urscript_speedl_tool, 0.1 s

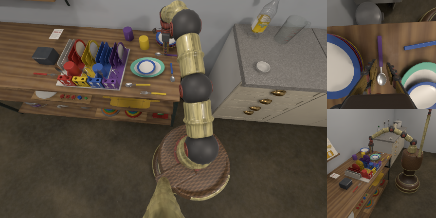R 19 791 836, 0 100 0, -9 0 -100, 29. Base. Camera 834, 0 92 40, 100 0 0

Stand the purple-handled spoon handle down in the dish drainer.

speedl(in_tool([0.003, -0.005, 0.054, 0.00, 0.00, 0.00]), a=5)
rq_move(199)
set_base([0.000, 0.000, 0.00])
